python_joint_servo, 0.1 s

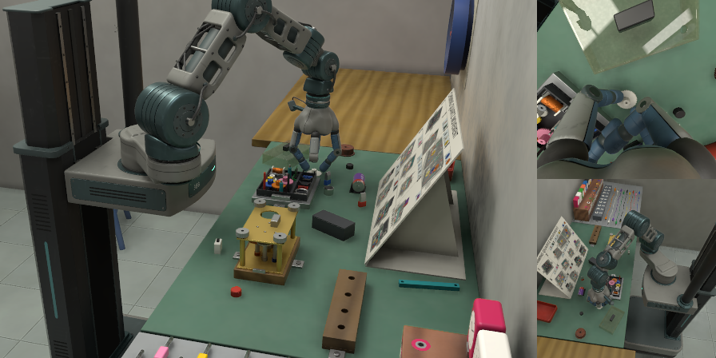R joints 48 -105 35 94 0 51 49, 400 233 24, 0 0 -100, 99 14 0, 23, tips 0 -20 157, -23 0 98, 0 22 157, -21 0 124. Torso joints 534. Base. Camera 650 -1205 617, -23 89 -40, 97 26 2
arm.servo_j([0.844, -1.841, 0.615, 1.638, -0.002, 0.891, 0.863])
arm.gripper.move(0.023)
arm.move_thumb(0.000, -0.020, 0.157)
arm.move_index(-0.023, 0.000, 0.098)
arm.move_middle(0.000, 0.022, 0.157)
arm.move_ring(-0.021, 0.000, 0.124)
torso.move(0.534)
base.move(0.000, 0.000, 0.000)

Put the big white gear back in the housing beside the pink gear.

arm.servo_j([0.844, -1.842, 0.624, 1.643, -0.002, 0.876, 0.863])
